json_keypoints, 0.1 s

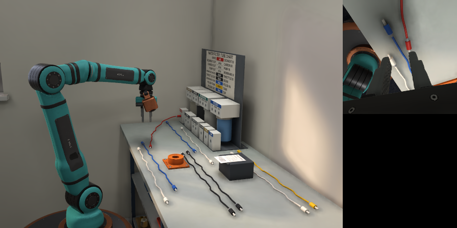R 419 173 147, -2 -7 -100, 97 -26 0, 29. Camera -33 -1621 623, 30 92 -24, 95 -31 0
{"arm": {"points": [420.7, 181.6, 266.4, 395.0, 179.5, 146.6, 442.5, 166.9, 146.7]}}

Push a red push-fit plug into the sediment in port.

{"arm": {"points": [421.8, 186.0, 261.0, 395.4, 179.2, 141.6, 442.8, 166.6, 141.9]}}
